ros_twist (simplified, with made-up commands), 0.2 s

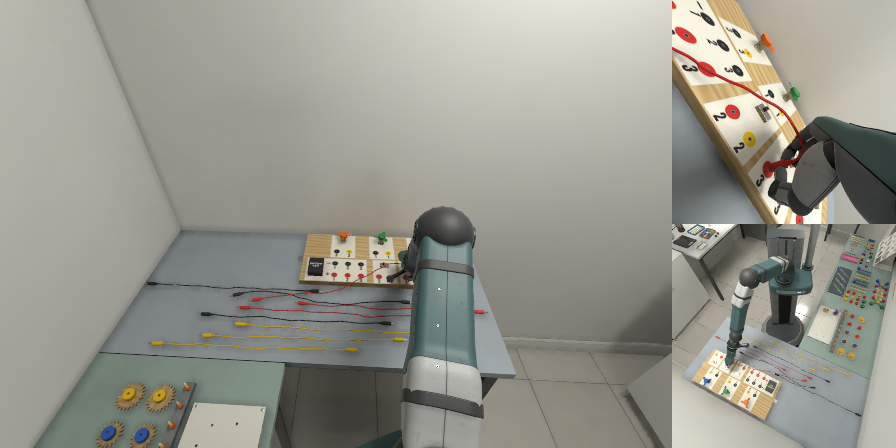R 612 -366 40, -2 -26 -97, 96 -28 6, 2, tips 17 34 107, 18 57 108, 7 43 74. Base. Camera 19 141 873, 72 -29 -63, -37 -93 0

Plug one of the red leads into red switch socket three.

twist: {linear: {x: 0.000, y: 0.000, z: 0.000}, angular: {x: 0.00, y: 0.00, z: 0.00}}
gripper: {position: 0.000}
thumb: {thumb_x: 0.004, thumb_y: 0.029, thumb_z: -0.019}
index: {index_x: 0.009, index_y: -0.025, index_z: -0.017}
middle: {middle_x: 0.000, middle_y: -0.001, middle_z: -0.012}
cmd_vel: {linear: {x: 0.000, y: 0.000}, angular: {z: 0.00}}
